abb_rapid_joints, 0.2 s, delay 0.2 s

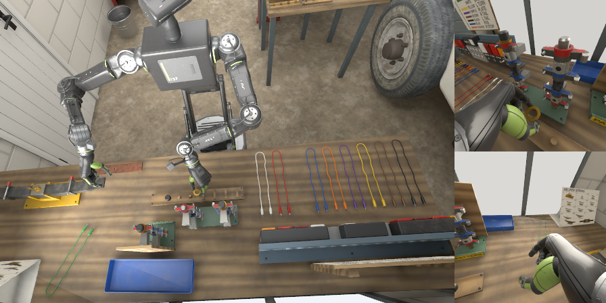R joints 37 76 -34 112 54 -62 78, 515 -382 208, 26 36 -90, 82 -58 1, 27, tips 15 17 124, 15 76 125, 6 44 74, -10 40 66, -21 39 60. L joints 74 15 -91 90 30 -89 137, 579 12 118, 35 -30 -89, -65 -76 0, 16, tips 15 -24 124, 16 -68 125, 6 -44 68, -10 -40 60, -21 -40 55. Torso joints 441. Base. Camera 871 242 1167, -41 -7 -91, 6 99 -11
T_ROB_R: MoveAbsJ [37.5,76.1,-34.0,111.6,54.4,-61.5,78.5], vmax, fine, tool0;
T_ROB_R: g_MoveTo 27.4;
T_ROB_R: Set_thumb [15.0,17.5,124.3];
T_ROB_R: Set_index [14.8,76.1,125.2];
T_ROB_R: Set_middle [6.1,43.6,74.4];
T_ROB_R: Set_ring [-9.8,40.5,66.4];
T_ROB_R: Set_little [-21.2,39.0,59.6];
T_ROB_L: MoveAbsJ [74.4,14.5,-90.7,89.6,30.1,-89.3,136.8], vmax, fine, tool0;
T_ROB_L: g_MoveTo 16.3;
T_ROB_L: Set_thumb [15.4,-24.4,124.1];
T_ROB_L: Set_index [15.5,-67.7,125.4];
T_ROB_L: Set_middle [6.5,-43.6,67.8];
T_ROB_L: Set_ring [-9.6,-39.9,60.2];
T_ROB_L: Set_little [-21.0,-39.7,54.8];
Set_torso [441.0];
Set_base [0.0,0.0,0.0];

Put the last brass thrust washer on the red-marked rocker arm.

T_ROB_R: MoveAbsJ [37.6,76.1,-34.0,111.6,54.5,-61.7,78.5], vmax, fine, tool0;
T_ROB_R: g_MoveTo 27.6;
T_ROB_R: Set_thumb [15.2,17.1,124.3];
T_ROB_R: Set_index [14.6,76.2,125.2];
T_ROB_R: Set_middle [6.1,43.6,75.0];
T_ROB_R: Set_ring [-9.8,40.6,66.5];
T_ROB_R: Set_little [-20.5,39.0,59.6];
T_ROB_L: MoveAbsJ [82.9,11.4,-83.8,84.8,37.8,-93.5,128.3], vmax, fine, tool0;
T_ROB_L: g_MoveTo 1.3;
T_ROB_L: Set_thumb [16.2,-34.2,122.0];
T_ROB_L: Set_index [16.4,-59.2,123.6];
T_ROB_L: Set_middle [6.5,-43.6,64.2];
T_ROB_L: Set_ring [-9.6,-40.9,57.6];
T_ROB_L: Set_little [-21.1,-40.7,52.3];
Set_torso [439.8];
